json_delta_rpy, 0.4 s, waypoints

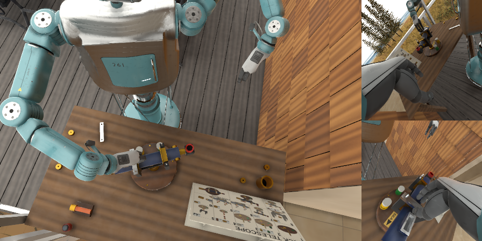R 468 -24 231, -4 2 -100, -17 99 2, 24, tips 16 27 124, 24 66 126, 6 65 125. L 171 460 305, 0 0 -100, -77 64 0, 33, tips 15 -14 124, 15 -80 125, 6 -44 74. Base. Camera 640 125 1122, -34 6 -94, 10 99 2

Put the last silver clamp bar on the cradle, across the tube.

{"right": {"position": {"x": 0.8, "y": -0.4, "z": 14.1}, "rotation": {"roll": 0.0, "pitch": 0.0, "yaw": -0.1}, "grip": 0.27, "thumb": {"thumb_x": -1.0, "thumb_y": -0.9, "thumb_z": 0.0}, "index": {"index_x": 0.0, "index_y": 2.4, "index_z": 0.0}, "middle": {"middle_x": 0.0, "middle_y": 2.3, "middle_z": 0.0}}, "left": {"thumb": {"thumb_x": 0.1, "thumb_y": 0.0, "thumb_z": 0.0}, "index": {"index_x": 0.2, "index_y": 0.2, "index_z": 0.0}, "middle": {"middle_x": 0.0, "middle_y": 0.0, "middle_z": 0.1}}}
